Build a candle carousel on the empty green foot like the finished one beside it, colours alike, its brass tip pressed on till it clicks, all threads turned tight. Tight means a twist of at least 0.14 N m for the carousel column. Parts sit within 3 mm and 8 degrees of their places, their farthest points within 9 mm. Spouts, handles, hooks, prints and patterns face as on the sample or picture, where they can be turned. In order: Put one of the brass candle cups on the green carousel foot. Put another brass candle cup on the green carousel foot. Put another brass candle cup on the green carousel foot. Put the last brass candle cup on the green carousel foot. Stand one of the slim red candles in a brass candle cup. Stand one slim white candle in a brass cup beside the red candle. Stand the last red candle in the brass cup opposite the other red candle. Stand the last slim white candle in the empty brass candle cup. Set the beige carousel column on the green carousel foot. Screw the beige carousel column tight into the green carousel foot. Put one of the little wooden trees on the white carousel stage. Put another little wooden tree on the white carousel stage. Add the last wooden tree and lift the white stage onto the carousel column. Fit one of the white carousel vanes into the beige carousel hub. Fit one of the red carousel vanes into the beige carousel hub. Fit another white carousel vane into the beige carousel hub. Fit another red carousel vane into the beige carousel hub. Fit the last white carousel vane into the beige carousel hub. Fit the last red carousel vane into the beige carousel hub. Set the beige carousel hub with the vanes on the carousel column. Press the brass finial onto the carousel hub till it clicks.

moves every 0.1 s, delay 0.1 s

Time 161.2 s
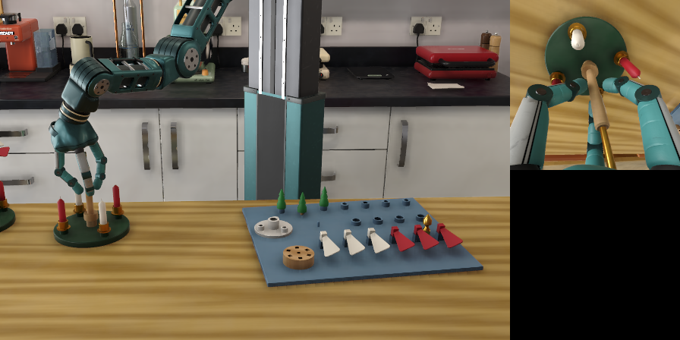C521 R411622555517599498598483488024t500480652i518510653m483510652e455563609

R501455500
R502449500500499500500
R514458503500497501500
R533475506500494501500
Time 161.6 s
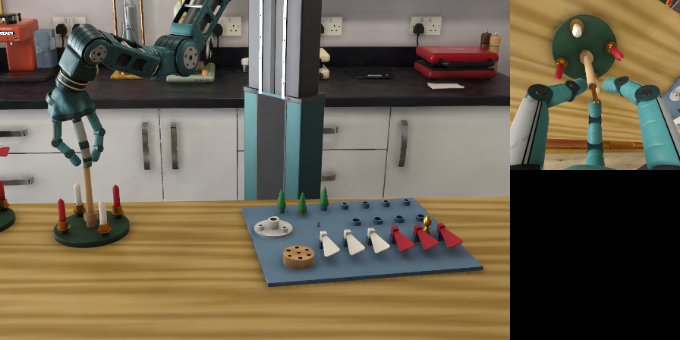C521 R411604555517599498598483489024t500480652i518510653m483510652e454561607

R549492509501492501500
R554501510501491502500
R555507511501491502500
R553510511501491502500
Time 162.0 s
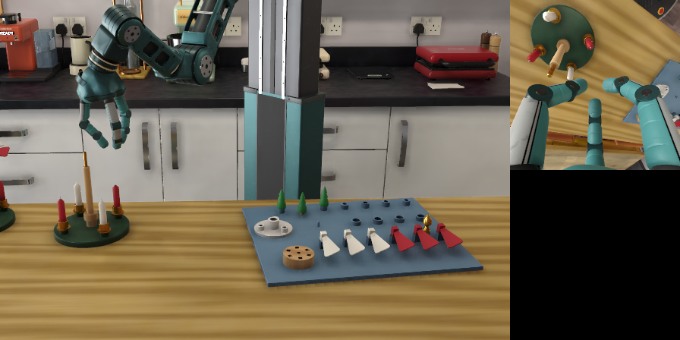C521 R429598558514599499599486499024t500480652i518510653m483510652e465568611

R552511510500491502500
R551512510500491502500
R551512510500491501500
R552513510500491501500
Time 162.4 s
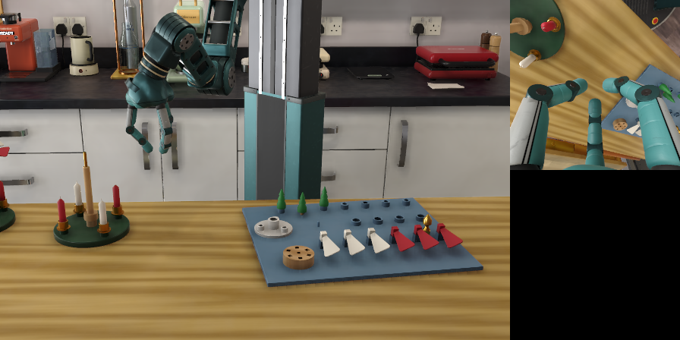C521 R452602563510600501599490512024t500480652i518510653m483510652e478576620

R552514510500491502500
R552514510500491502500
R551515510499491501500
R551516510499491501500
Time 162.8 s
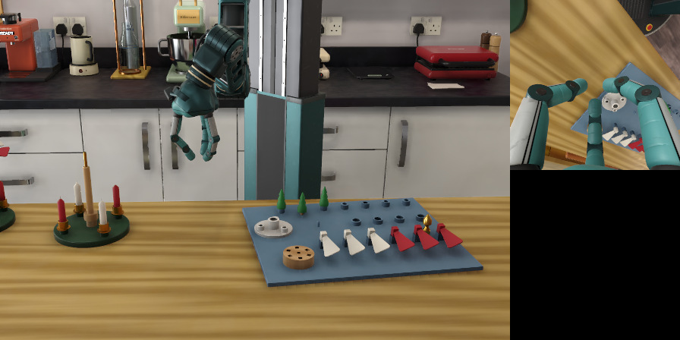C521 R471607567506600502597493524024t500480652i518510653m483510652e488581628

R551517509500491502500
R551517509500491502500
R548518509499491501500
R546519509499492501500
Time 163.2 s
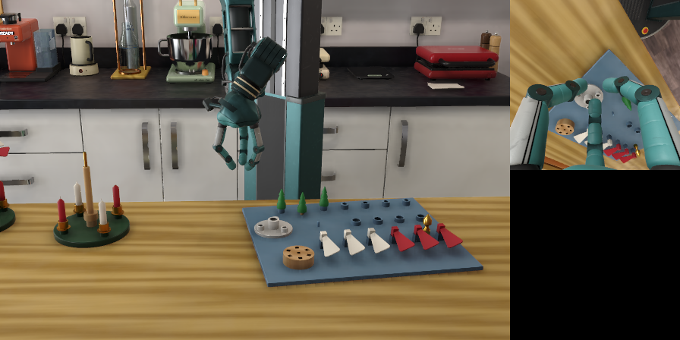C521 R496615571502600502592497538024t500480652i518510653m483510652e494583635

R540519508499493501500
R532518507499494500500
R522516505500495500500
R512513503500497500500
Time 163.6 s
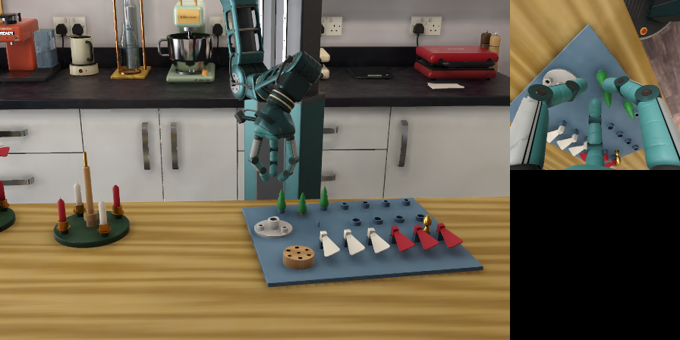C521 R513623574500600500588500548024t500480652i518510653m482510652e498583639

R506509500500498500500
R502504500
hold
hold
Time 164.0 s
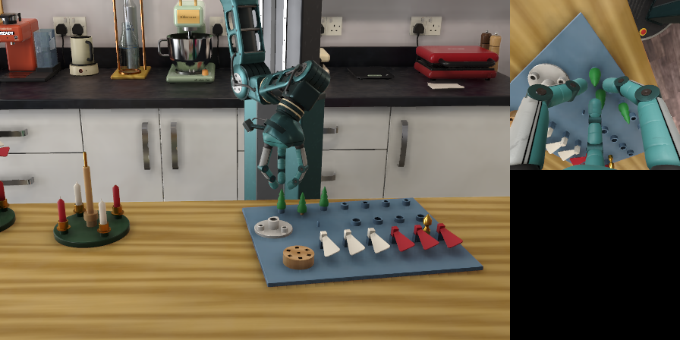C521 R517627575499600500586500551024t500480652i518510653m482510652e499583639

hold
hold
R499508500
R499516500
R499519501
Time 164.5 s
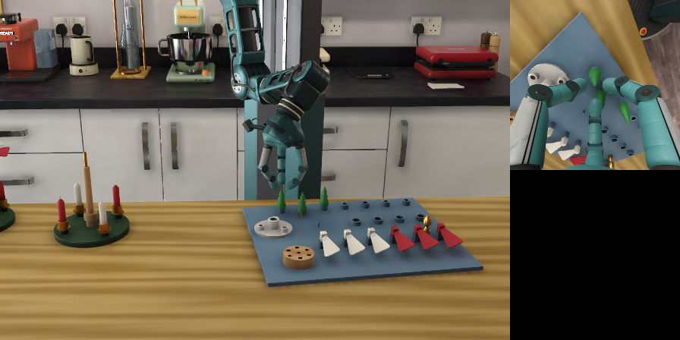C521 R517628575500600500586500551024t500480652i518510653m482510652e499583640

R500516500
R500509500
hold
hold
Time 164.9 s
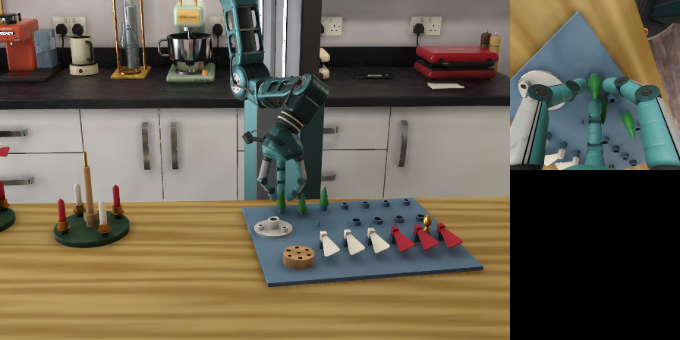C521 R517635575500600501586500551024t500480652i518510653m482510652e498583640

R500500500t500502500i497498500m502499500
R500501500t500505500i495497500m504498500
hold
Rt500505500i495497500m504497500
Rt500505500i496497500m504497500
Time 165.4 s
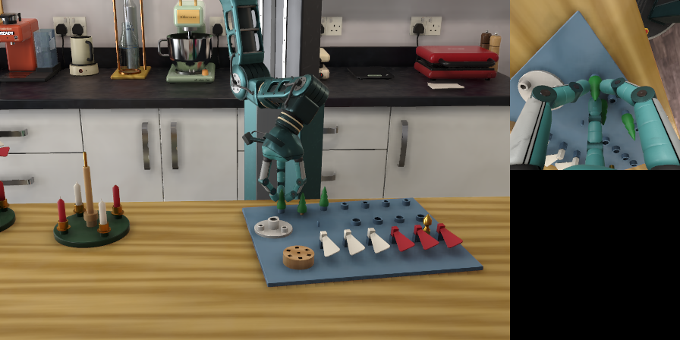C521 R517635575500600500586500551015t500484652i514508653m486508652e498583640

Rt500501500i498499499m501499499
Rt500503499i495497498m505497498
R500498500i495497497
R500491500t500504499
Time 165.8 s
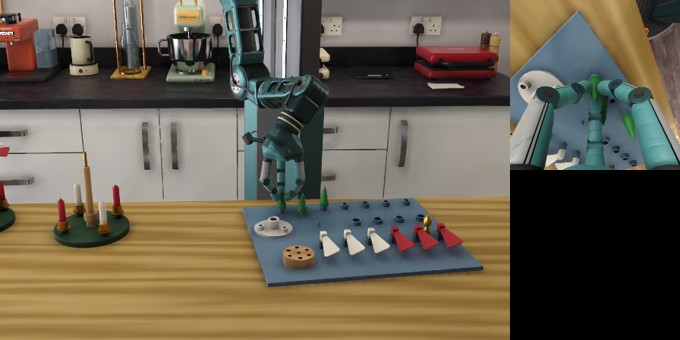C521 R517635575500600500586500551009t500487652i511506652m488507652e498583640

R499484498i496498498
R496480486
R493480473t500503498
R492486468500500500500
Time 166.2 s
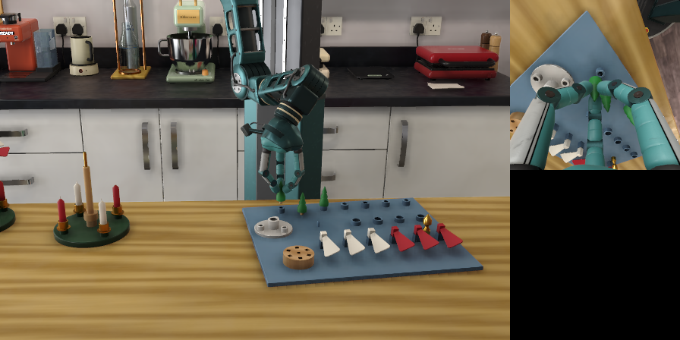C521 R516628571500600500586500551008t500488653i511506652m489507652e499583638

R493493470
R495499478
R496502486
hold
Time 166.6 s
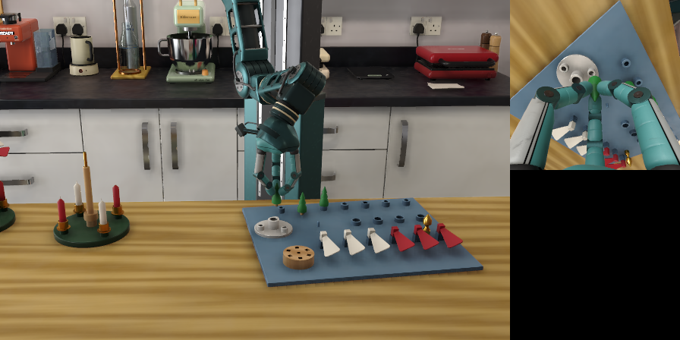C521 R513626560500600501586500551008t500487652i511506652m489506652e501580629

hold
R500500500
hold
R500501499
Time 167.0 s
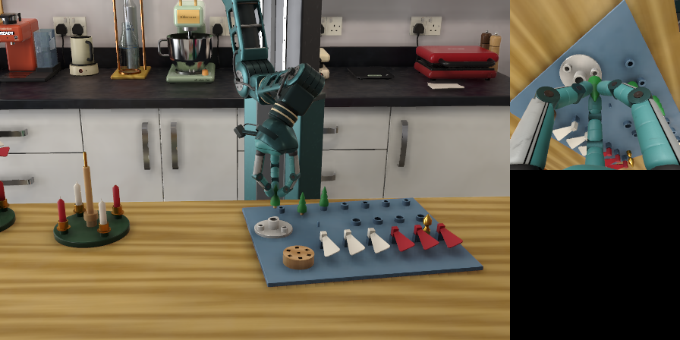C521 R512626559500600500586500551008t500487652i511506652m489506652e501579628

R500507500500500499500
R500513500
R500513501500500499500
R500511501
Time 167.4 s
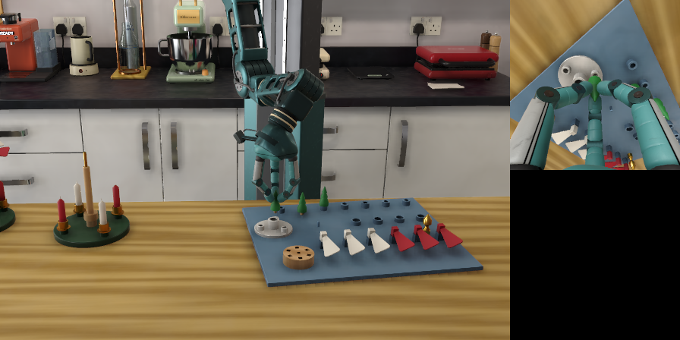C521 R512630559501600500586499551008t500487652i511506652m489506652e501579628

R500509500
R500508500
R500508500
R499509501
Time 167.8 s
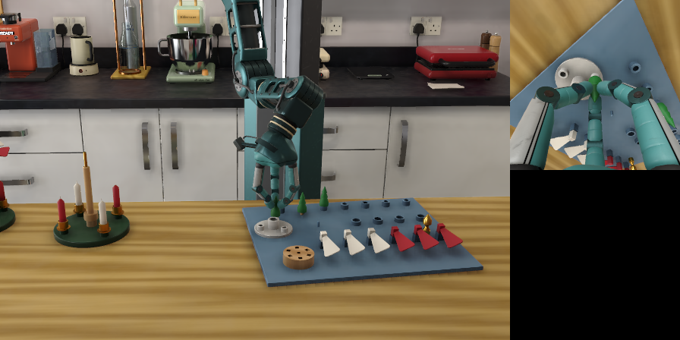C521 R513633559501600500586499551008t500488652i510506652m489506652e501580628

R499509502
R500509502
R500508501
R500507501
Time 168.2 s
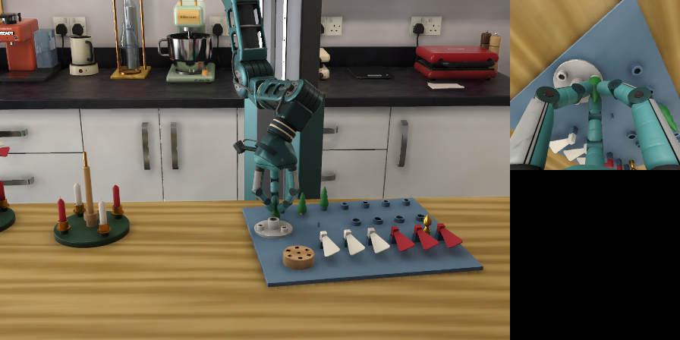C521 R513635559501600499586499551008t500488652i510506652m489506652e501580629

R500503500
R500500500
R500500500i497497499
hold
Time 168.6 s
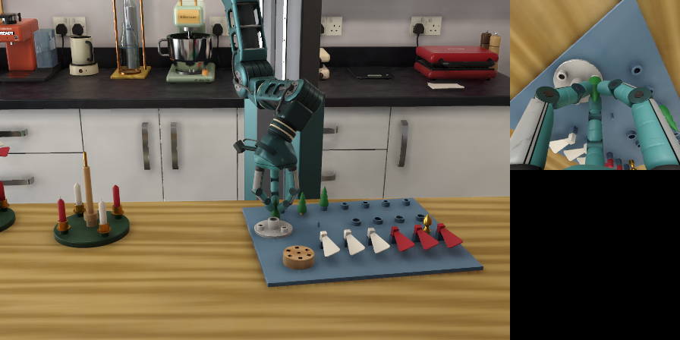C521 R513635559501600500586499551009t500488652i511506652m489507652e501580629

hold
R500500500t500501499i499499499m502499499
Rt500501500i501500500m501500500
R500499500t500499500m499500500
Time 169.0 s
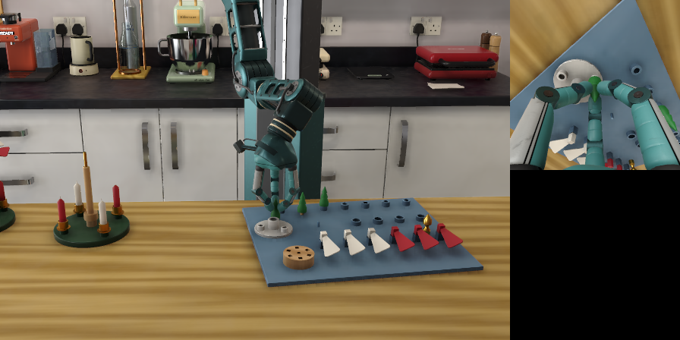C521 R513634559501600500586499551009t500487652i511506652m489507652e501580629

Rt500498500i502501500m498501500
Rt500497500i502501500m498501500
Rt500497500i503502500m497502500
R500498500t500495500i505503500m495503500
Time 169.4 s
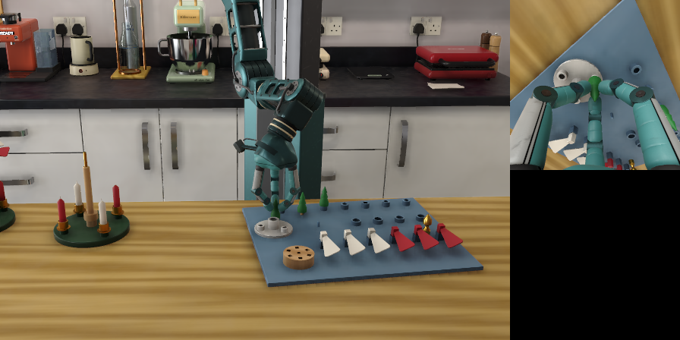C521 R513634559501600500586499551014t500485652i513507652m487508652e501580629

R500496500
R500491499t500497500
R501486501
R507481506500499500500
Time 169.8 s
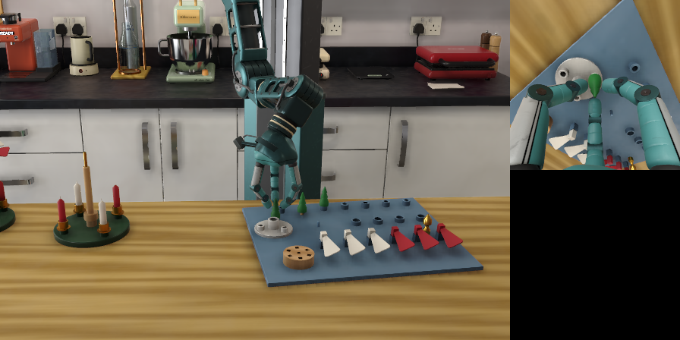C521 R513631559501600500586499551023t500480652i517510652m482510652e501580628

R515481512
R523487519500498501500t500499500
R528496523500497501500
R526502521
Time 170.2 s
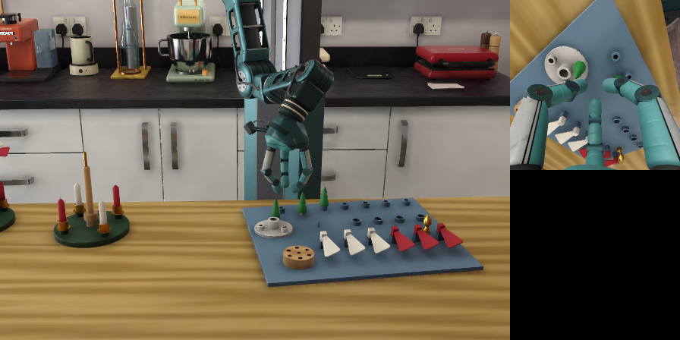C521 R520625565500600500584500554024t500480652i517510652m482510652e503580630

R521505517500498500500
R514506511
R508506506
R503504503
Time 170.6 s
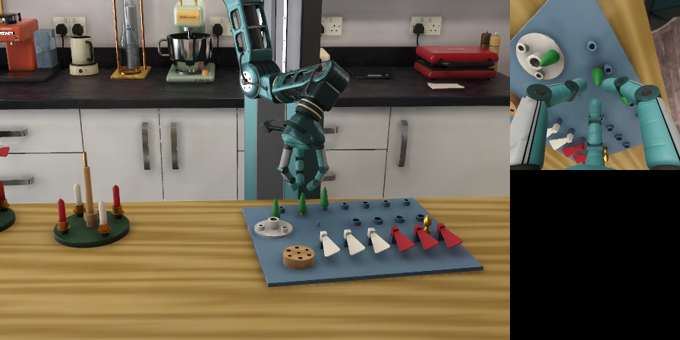C521 R528627572500600499583501555024t500479652i517510652m482510652e505581634

hold
hold
hold
R500504499
R500509499
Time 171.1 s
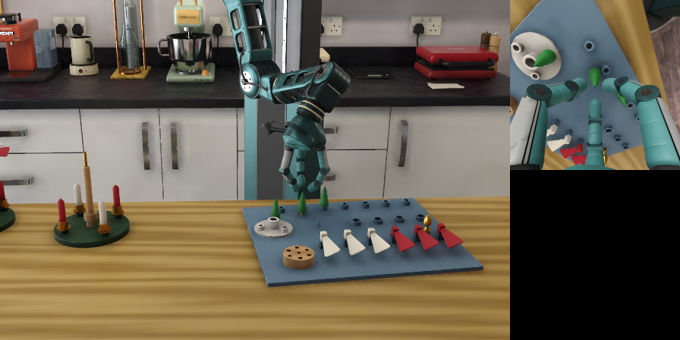C521 R529628572500600500583500555024t500479652i517510652m482510652e505581635

R500514500
R500516501
R500513500
R500509500
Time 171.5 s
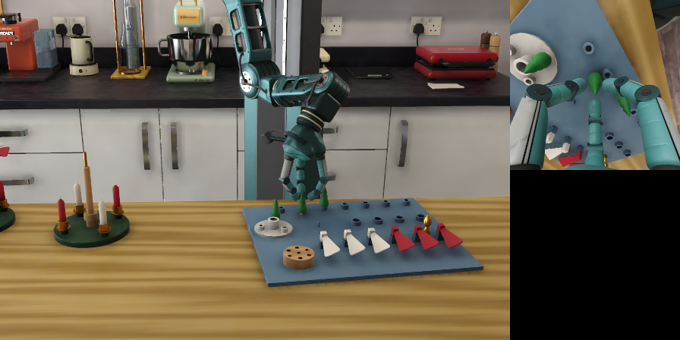C521 R529634572500600500583500555024t500479652i517510652m482510652e505581635

R500505500
hold
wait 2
Rt500505500i496498500m504498500
R500501500t500509500
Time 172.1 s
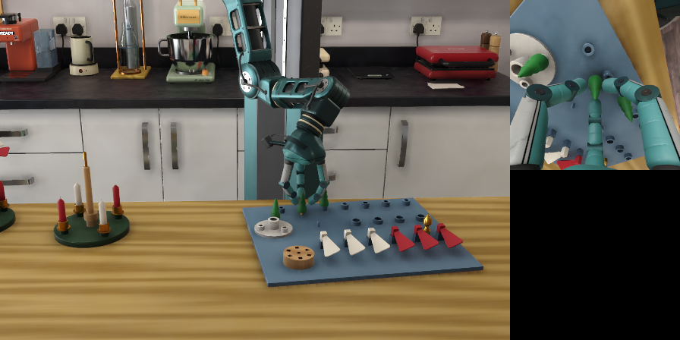C521 R529636572500600500583500555024t500479652i517510652m482510652e504581635

Rt500504500i496498500m504498500
Rt500504500i496498500m504497500
Rt500503500i496498500m504498500
Rt500501500i499499499m501499499
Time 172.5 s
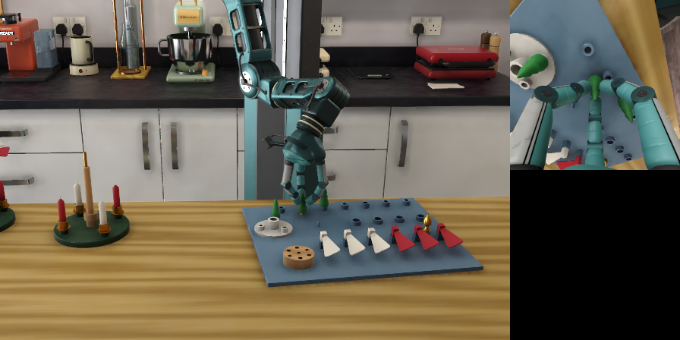C521 R529636572500600500583500555014t500485652i513508652m486508652e504581635

Rt500503499i496497498m504498498
R500498500
R499493498t500503499
R498487494m504498499
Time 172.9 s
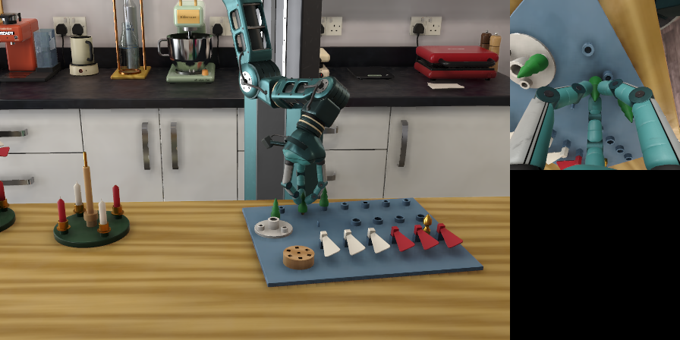C521 R529636572500600500583500555009t500488652i511506652m488507652e504581635

R494484483
R489484471
R481486464i496498498
R475487463
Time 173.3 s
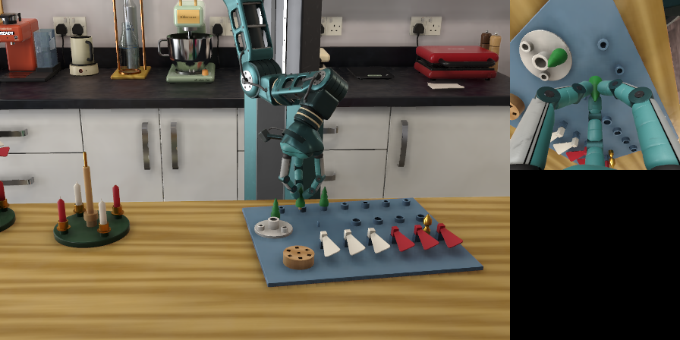C521 R527630567500600499583500555009t500488652i511506652m489506652e506579630

R469489468
R466492475
R468496485
R473499492
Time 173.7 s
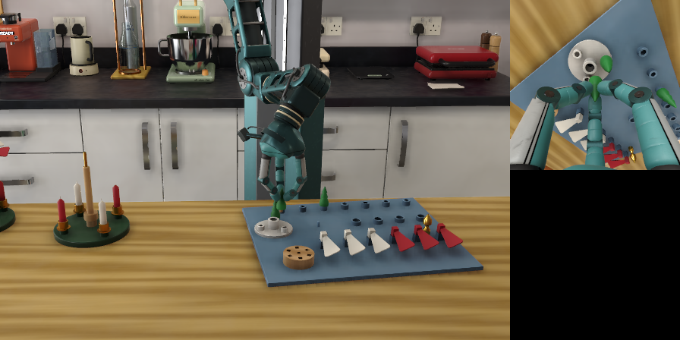C521 R513625551500600500583500555009t500488652i511506652m489506652e503576621

R481503497
R489505500
R496504501
R499501500
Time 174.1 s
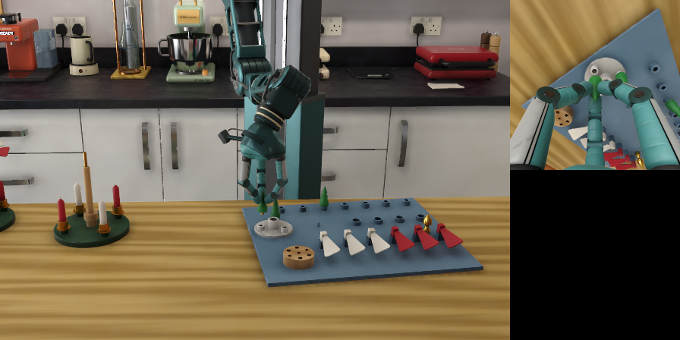C521 R505626549500600500583500556009t500488652i511506652m489506652e500577621

hold
hold
R500507500
R499513500499500500500
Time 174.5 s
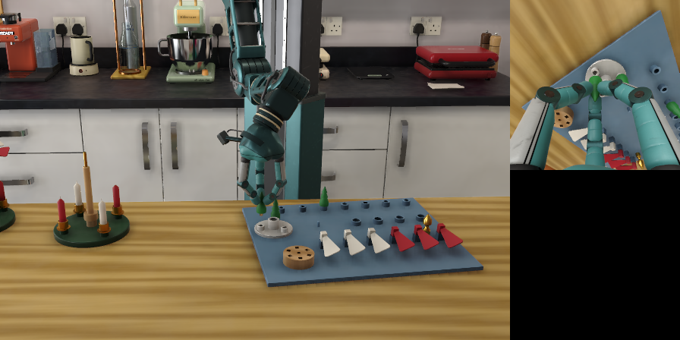C521 R504626549500600500583500555009t500488652i511506652m489506652e499577622

R499514500
R500511500
R500509500
R500508501
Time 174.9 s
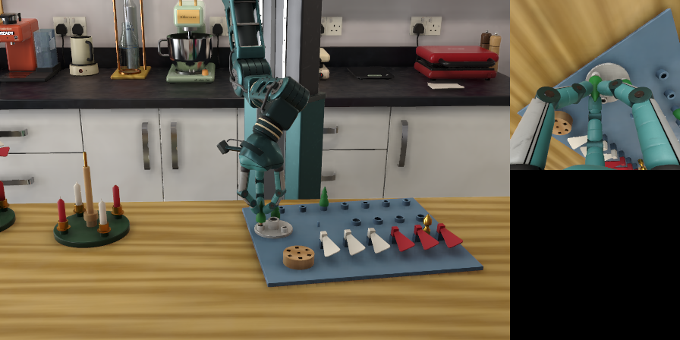C521 R504632549500600499583501556009t500488652i511506652m489506652e499577622

R500508501
R500509501
R499510501
R499510502
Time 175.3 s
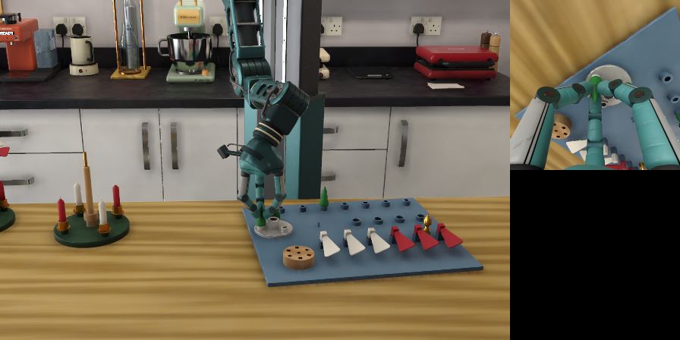C521 R504634549500600498583501556008t500488652i511506652m489506652e499578622

hold
R500507501
R500504500i498498500m504498498
R500500500
R500500500
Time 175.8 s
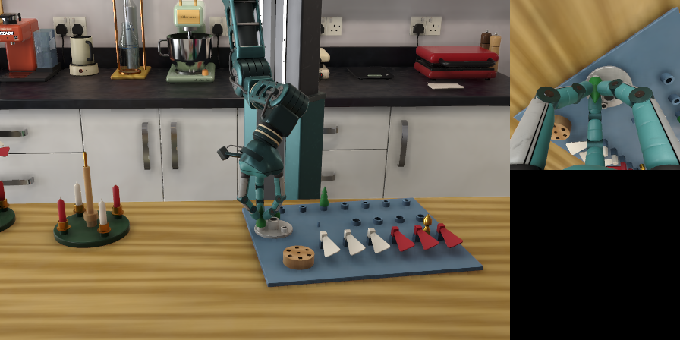C521 R504635549500600498583501555009t500488652i511506651m489506652e499578623

hold
hold
R500500500t500501499i498499499m502499499
Rt500501500i501500500m501500500
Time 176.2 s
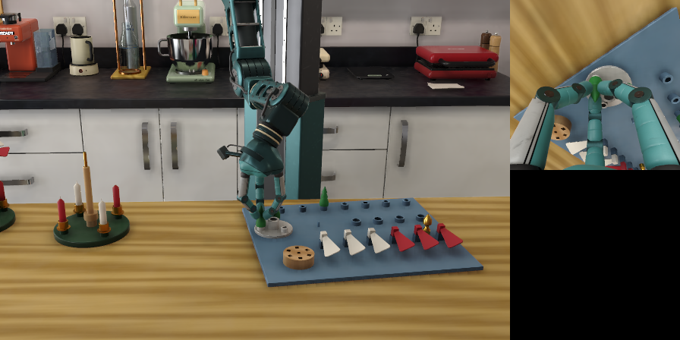C521 R504635549500600499583501555009t500488652i511506652m489506652e499578623

R500500500t500499500m499500500
R500499500t500498500i502501500m498501500
Rt500497500i502501500m498501500
Rt500497500i503502500m497502500
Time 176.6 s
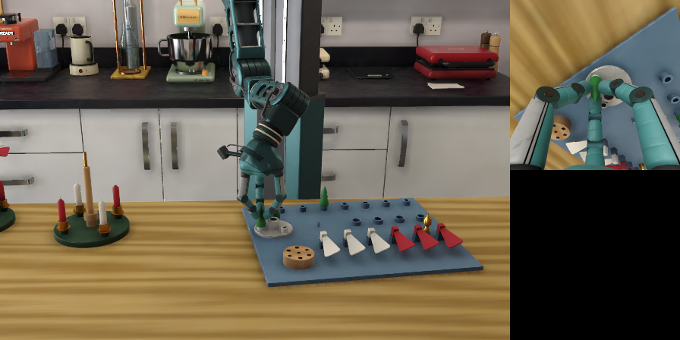C521 R504634549500600499583501555011t500486652i512507652m488507652e499578623

R500498500t500494500i505503500m495503500
R500496500
R500490500
R501484501
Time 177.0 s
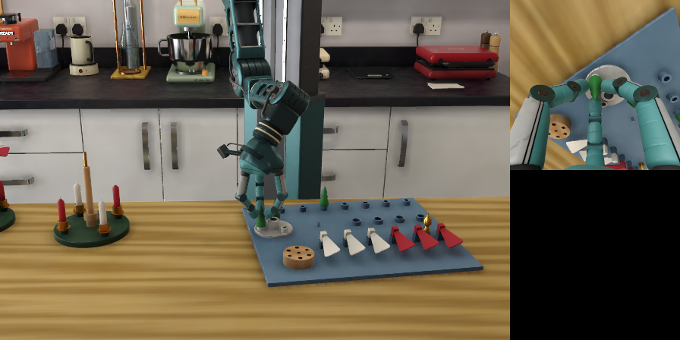C521 R504633549500600499583501555022t500481652i517510652m484509652e499578623

R509478507500498500500
R519476516500497500500
R531482525500496500500
R539491531501495500500
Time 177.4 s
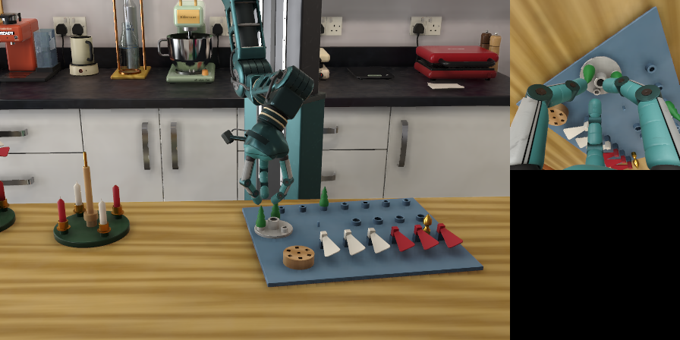C521 R508625552500600498582501557024t500480652i518510652m482510652e500578624

R542497534501495500500
R542499534501495500500
R540502532501496500500
R537504530501496499500
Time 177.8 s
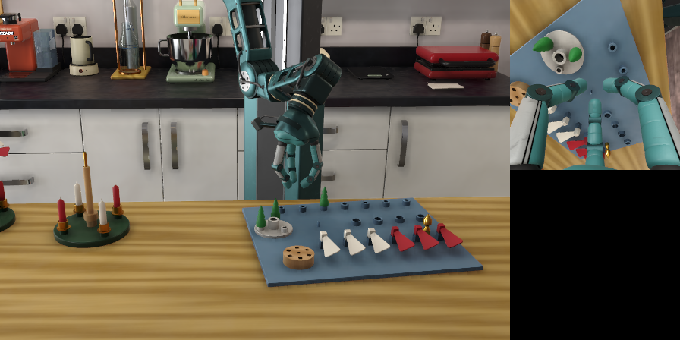C521 R526622566500600499578501563024t500480652i518510652m482510652e505580632

R531506525501496499500
R525507520501497500500
R516508513501498500500
R509508507
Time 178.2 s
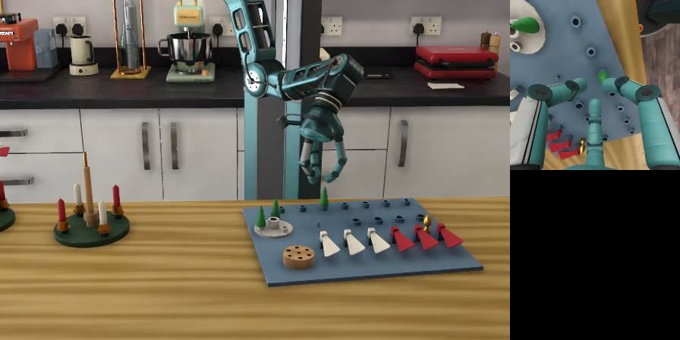C521 R540625577500600500574501567024t500480652i518510652m482510652e508581636

R504506503
hold
hold
hold
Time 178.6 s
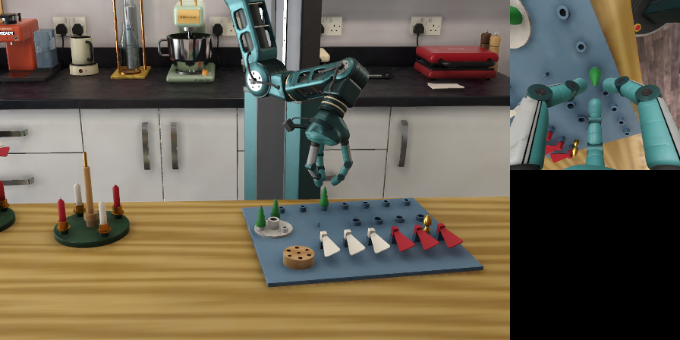C521 R542627579500600500573500568024t500480652i518510652m482510652e509581637

hold
R500504500
R499509500
R499514500
R500516500
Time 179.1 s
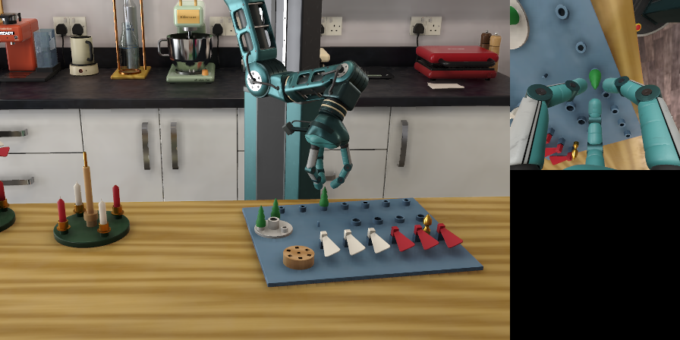C521 R542630579500600500573500568024t500480652i518510652m482510652e509581637

R500513500
R500509500
R500505500
hold
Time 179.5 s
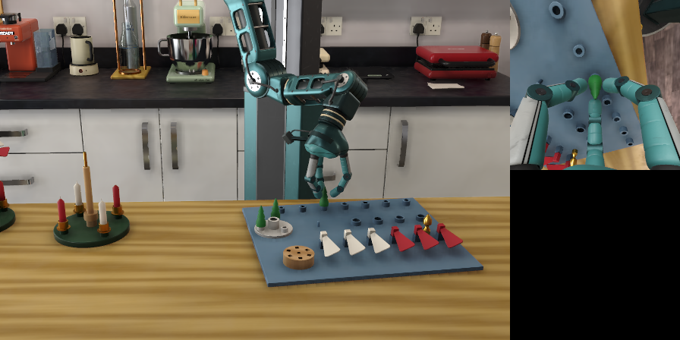C521 R542635579500600500573500568024t500480652i518510652m482510652e508581637

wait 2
R500500500t500505500i496498500m504498500
R500501500
Ri496498500m504498500
Rt500505500i496498500m504498500
